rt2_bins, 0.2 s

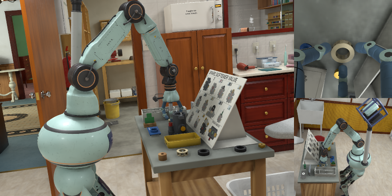R 397 140 27, 0 1 -100, 28 96 1, 49, tips 0 -32 147, 28 16 147, -28 16 147. Base. Camera 99 -1384 449, 11 97 -19, 99 -13 -9

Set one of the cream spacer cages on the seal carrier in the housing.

0 129 128 127 128 128 128 166 128 128 128 128 128 128 128 128 128 128 128 128
